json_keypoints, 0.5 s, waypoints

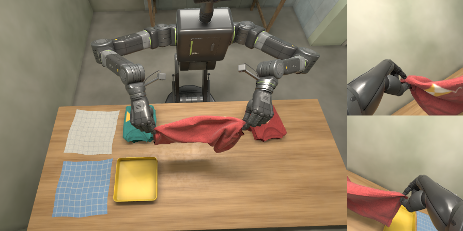R 595 -257 402, 33 25 -91, 94 0 34, 0, tips 16 38 123, 16 55 124, 7 45 63, -10 43 56, -22 42 51. L 606 76 441, 50 -35 -79, -80 14 -58, 0, tips 15 -39 123, 16 -56 125, 7 -45 63, -10 -43 56, -22 -42 51. Base. Camera 848 -184 1074, -42 1 -91, 4 100 -1
{"right": {"points": [554.9, -286.5, 511.3, 585.4, -256.5, 398.8, 604.2, -256.6, 405.6], "thumb": [15.9, 38.5, 123.0], "index": [16.4, 54.8, 124.2], "middle": [6.8, 44.7, 62.6], "ring": [-10.1, 43.4, 55.7], "little": [-21.8, 41.8, 50.6]}, "left": {"points": [546.0, 118.9, 535.9, 598.3, 77.9, 435.5, 614.4, 75.0, 447.1], "thumb": [15.5, -38.7, 123.5], "index": [16.3, -55.7, 124.6], "middle": [6.9, -44.8, 63.1], "ring": [-9.8, -43.3, 55.7], "little": [-21.8, -41.5, 51.0]}, "base": [0.0, 0.0, 0.000]}

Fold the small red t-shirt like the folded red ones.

{"right": {"points": [553.3, -294.1, 510.7, 583.9, -262.8, 398.5, 602.7, -263.0, 405.3], "thumb": [16.2, 49.0, 119.1], "index": [18.1, 44.5, 120.1], "middle": [6.7, 44.7, 63.0], "ring": [-10.2, 43.7, 55.5], "little": [-21.1, 40.8, 52.2]}, "left": {"points": [543.6, 112.5, 537.0, 596.5, 71.6, 436.8, 612.5, 68.7, 448.5], "thumb": [16.0, -50.1, 119.5], "index": [18.7, -44.5, 120.5], "middle": [6.9, -44.8, 63.0], "ring": [-9.9, -43.5, 55.5], "little": [-21.1, -40.8, 51.4]}}
